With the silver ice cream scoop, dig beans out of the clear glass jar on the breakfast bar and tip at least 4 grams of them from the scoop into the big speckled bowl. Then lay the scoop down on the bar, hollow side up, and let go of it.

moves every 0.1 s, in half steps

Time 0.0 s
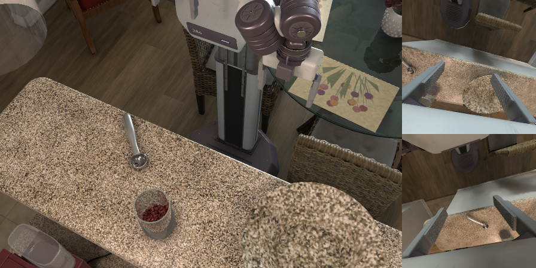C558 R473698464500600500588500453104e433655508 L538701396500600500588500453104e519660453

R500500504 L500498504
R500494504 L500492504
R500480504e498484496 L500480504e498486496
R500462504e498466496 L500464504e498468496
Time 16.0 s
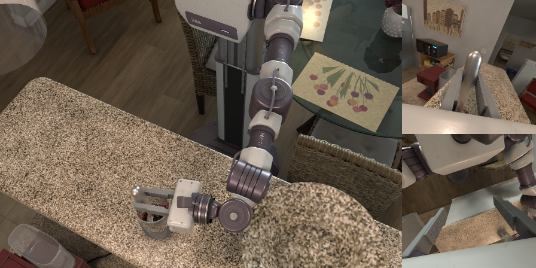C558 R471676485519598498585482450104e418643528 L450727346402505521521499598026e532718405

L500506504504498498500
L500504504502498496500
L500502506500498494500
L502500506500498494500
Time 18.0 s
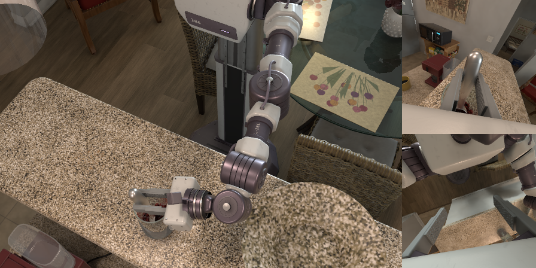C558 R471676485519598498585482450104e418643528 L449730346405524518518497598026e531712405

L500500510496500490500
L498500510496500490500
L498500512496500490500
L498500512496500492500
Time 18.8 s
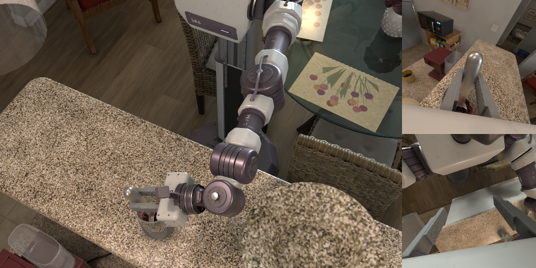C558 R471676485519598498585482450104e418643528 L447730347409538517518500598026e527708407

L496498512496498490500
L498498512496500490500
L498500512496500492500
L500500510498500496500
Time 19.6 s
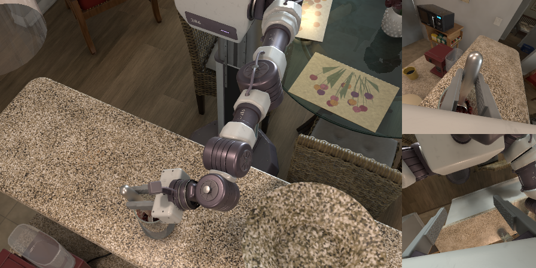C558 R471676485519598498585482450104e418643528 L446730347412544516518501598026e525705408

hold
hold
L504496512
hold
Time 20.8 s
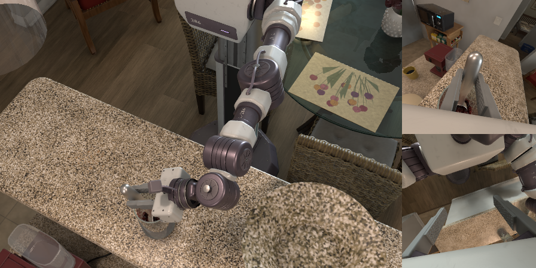C558 R471676485519598498585482450104e418643528 L446730348412544516518501598026e526705408

hold
hold
hold
hold
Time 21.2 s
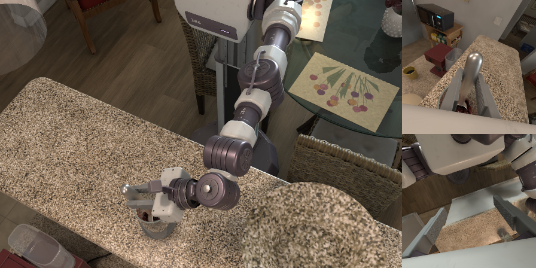C558 R471676485519598498585482450104e418643528 L446730348412544516518501598026e526705408

hold
hold
hold
hold
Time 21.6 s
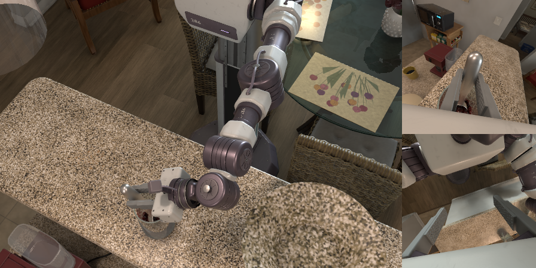C558 R471676485519598498585482450104e418643528 L446730348412544516518501598026e526705408

hold
hold
hold
hold
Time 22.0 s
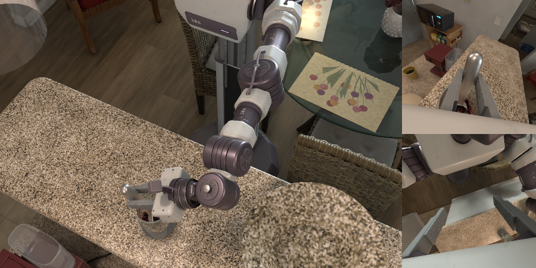C558 R471676485519598498585482450104e418643528 L446730348412544516518501598026e526705408

hold
hold
hold
hold
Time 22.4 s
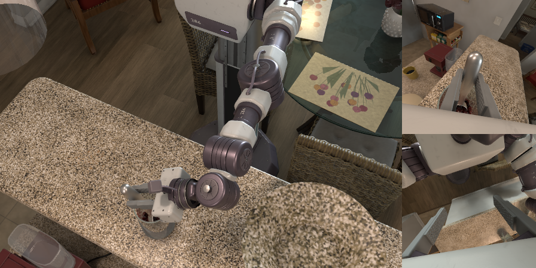C558 R471676485519598498585482450104e418643528 L446730348412544516518501598026e526705408

hold
hold
hold
hold
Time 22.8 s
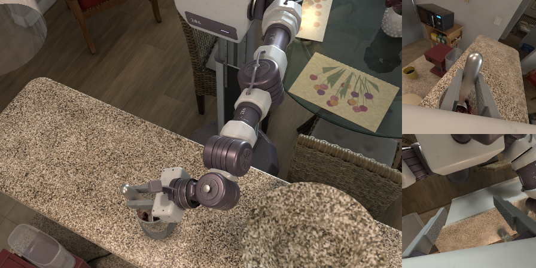C558 R471676485519598498585482450104e418643528 L446730348412544516518501598026e526705408

hold
hold
hold
hold
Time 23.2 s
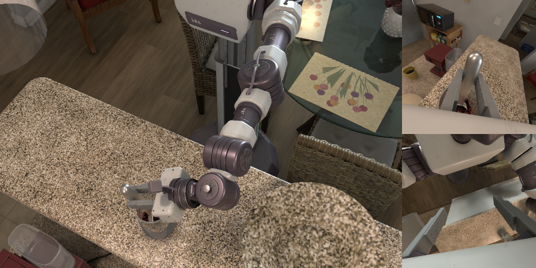C558 R471676485519598498585482450104e418643528 L446730348412545516518501598026e526705408

hold
hold
hold
hold
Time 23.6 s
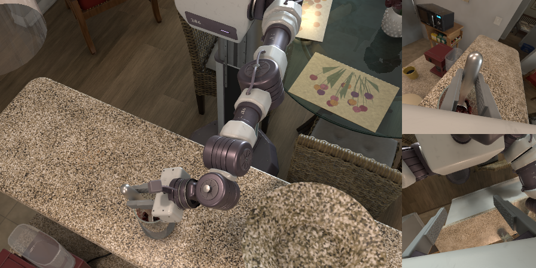C558 R471676485519598498585482450104e418643528 L446730348412545516518501598026e526705408

hold
hold
hold
hold
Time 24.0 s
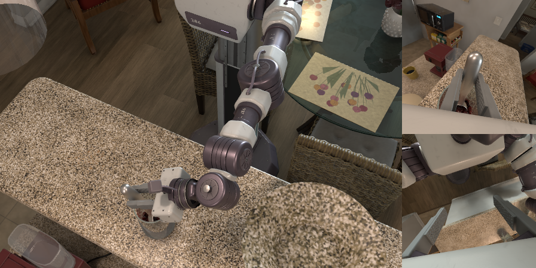C558 R471676485519598498585482450104e418643528 L446730348412545516518501598026e526705408

hold
hold
hold
hold
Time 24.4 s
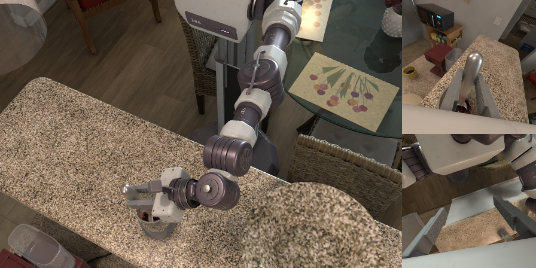C558 R471676485519598498585482450104e418643528 L446730348412545516518501598026e526705408

hold
hold
hold
hold
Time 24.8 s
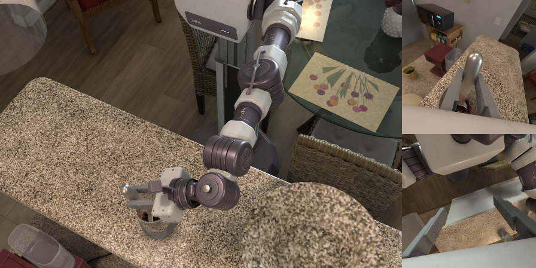C558 R471676485519598498585482450104e418643528 L446730348412545516518501598026e526705408

hold
hold
hold
hold
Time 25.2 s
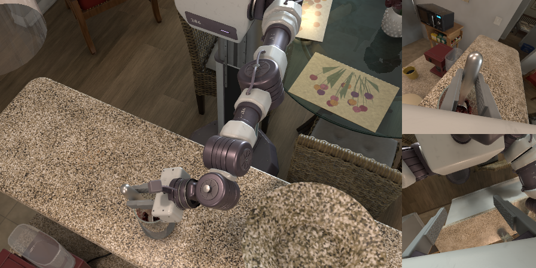C558 R471676485519598498585482450104e418643528 L446730348412545516518501598026e526705408

hold
hold
hold
hold
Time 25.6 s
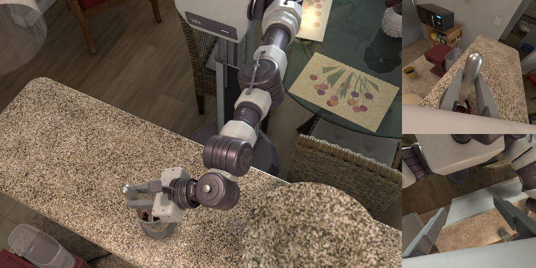C558 R471676485519598498585482450104e418643528 L446730348412545516518501598026e526705408

hold
hold
hold
hold
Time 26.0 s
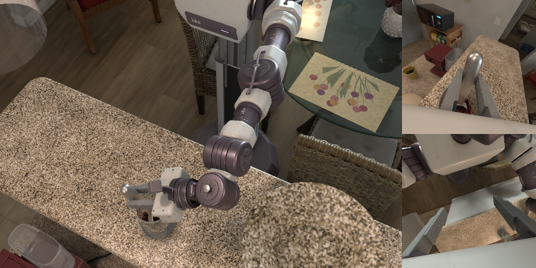C558 R471676485519598498585482450104e418643528 L446730348412545516518501598026e526705408

hold
hold
hold
hold
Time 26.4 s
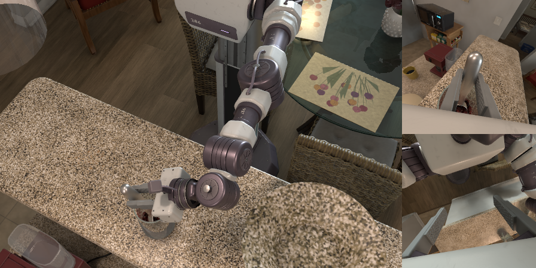C558 R471676485519598498585482450104e418643528 L446730348412545516518501598026e526705408

hold
hold
hold
hold
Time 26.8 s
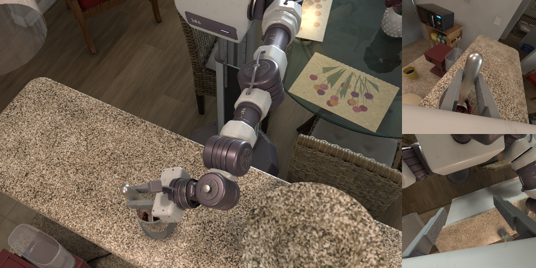C558 R471676485519598498585482450104e418643528 L446730348412545516518501598026e526705408

hold
hold
hold
hold
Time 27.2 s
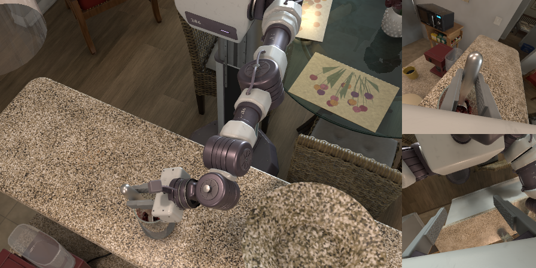C558 R471676485519598498585482450104e418643528 L446730348412545516518501598026e526705408

hold
hold
hold
hold
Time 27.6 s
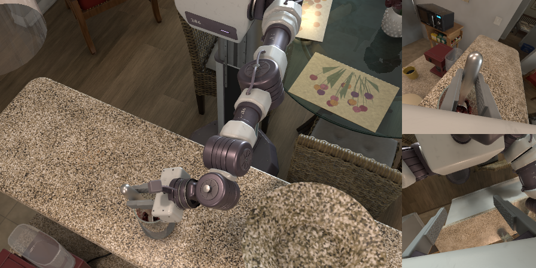C558 R471676485519598498585482450104e418643528 L446730348412545516518501598026e526705408

hold
hold
hold
hold
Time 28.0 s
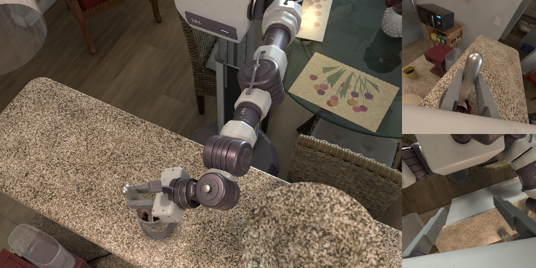C558 R471676485519598498585482450104e418643528 L446730348412545516518501598026e526705408

hold
hold
hold
hold
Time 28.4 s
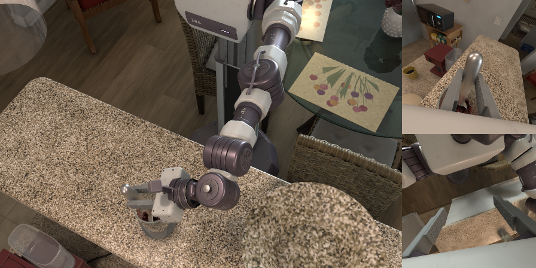C558 R471676485519598498585482450104e418643528 L446730348412545516518501598026e526705408

hold
hold
hold
hold
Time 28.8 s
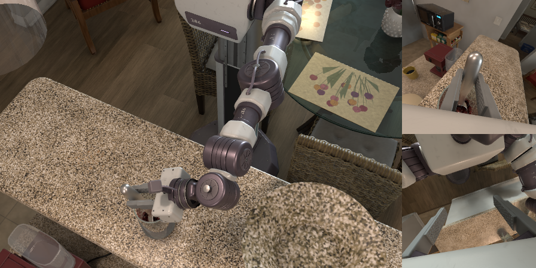C558 R471676485519598498585482450104e418643528 L446730348412545516518501598026e526705408

hold
hold
hold
hold
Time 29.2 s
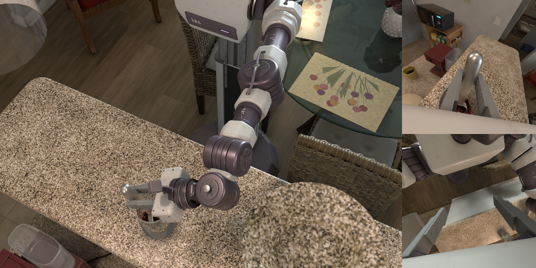C558 R471676485519598498585482450104e418643528 L446730348412545516518501598026e526705408

hold
hold
hold
hold
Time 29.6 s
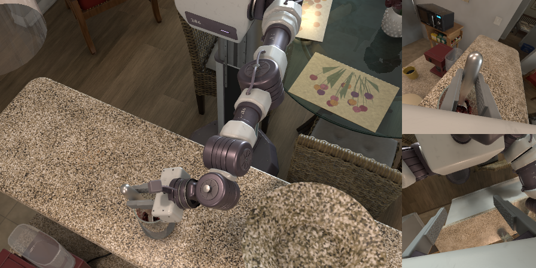C558 R471676485519598498585482450104e418643528 L446730348412545516518501598026e526705408

hold
hold
hold
hold
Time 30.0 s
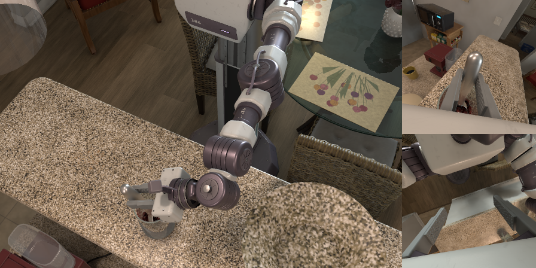C558 R471676485519598498585482450104e418643528 L446730348412545516518501598026e526705408

hold
hold
hold
hold
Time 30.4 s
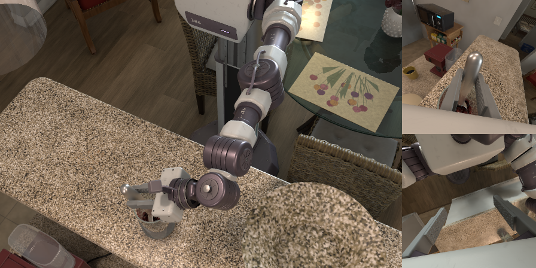C558 R471676485519598498585482450104e418643528 L446730348412545516518501598026e526705408

hold
hold
hold
hold
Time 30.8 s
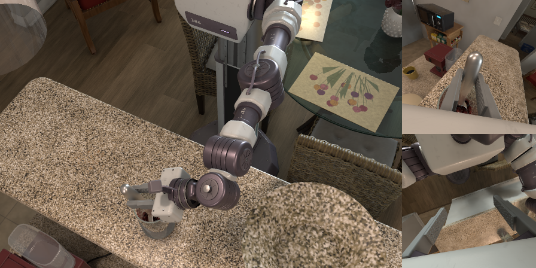C558 R471676485519598498585482450104e418643528 L446730348412545516518501598026e526705408

hold
hold
hold
hold
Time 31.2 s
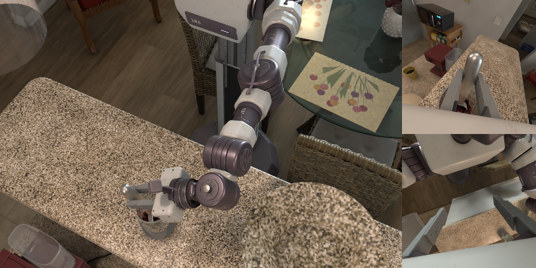C558 R471676485519598498585482450104e418643528 L446730348412545516518501598026e526705408

hold
hold
hold
hold
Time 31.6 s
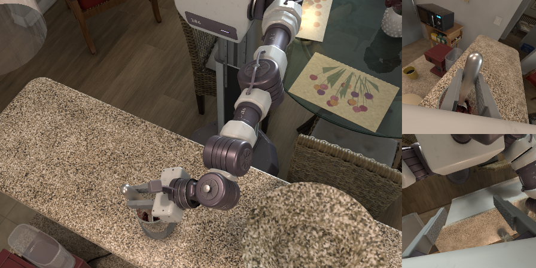C558 R471676485519598498585482450104e418643528 L446730348412545516518501598026e526705408

hold
hold
hold
hold
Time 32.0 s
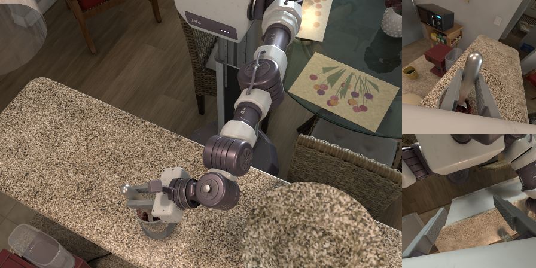C558 R471676485519598498585482450104e418643528 L446730348412545516518501598026e526705408

hold
hold
hold
hold
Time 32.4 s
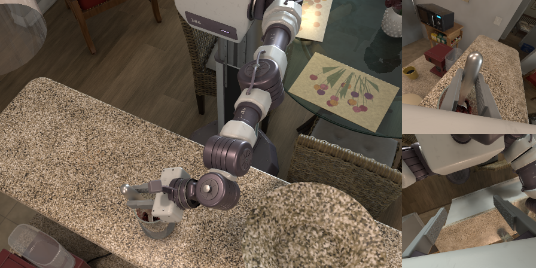C558 R471676485519598498585482450104e418643528 L446730348412545516518501598026e526705408

hold
hold
hold
hold
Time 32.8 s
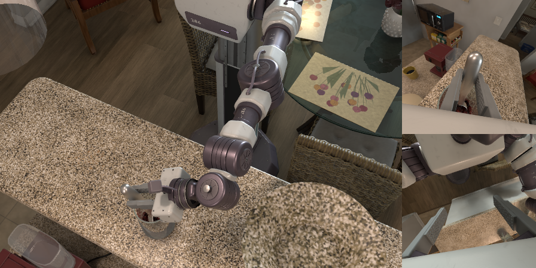C558 R471676485519598498585482450104e418643528 L446730348412545516518501598026e526705408

hold
hold
hold
hold
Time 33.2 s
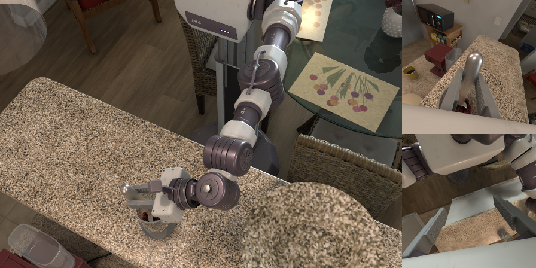C558 R471676485519598498585482450104e418643528 L446730348412545516518501598026e526705408

hold
hold
hold
hold
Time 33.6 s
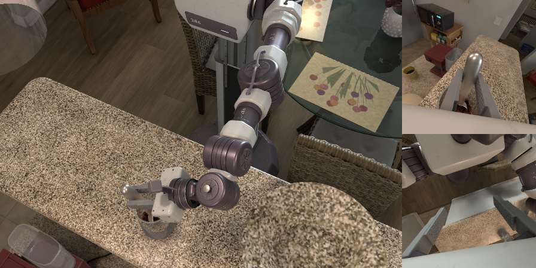C558 R471676485519598498585482450104e418643528 L446730348412545516518501598026e526705408

hold
hold
hold
hold
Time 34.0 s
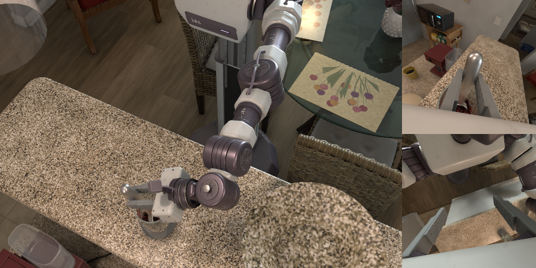C558 R471676485519598498585482450104e418643528 L446730348412545516518501598026e526705408

hold
hold
hold
hold
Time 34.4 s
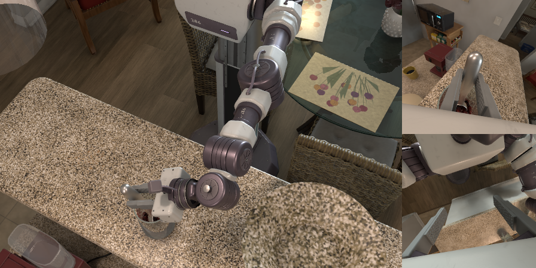C558 R471676485519598498585482450104e418643528 L446730348412545516518501598026e526705408

hold
hold
hold
hold
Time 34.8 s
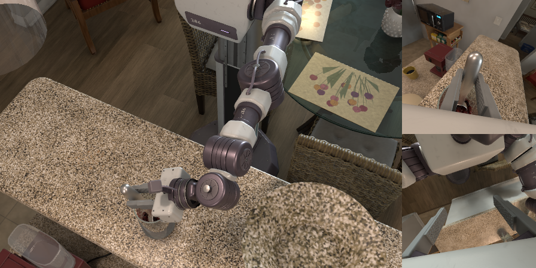C558 R471676485519598498585482450104e418643528 L446730348412545516518501598026e526705408

hold
hold
hold
hold
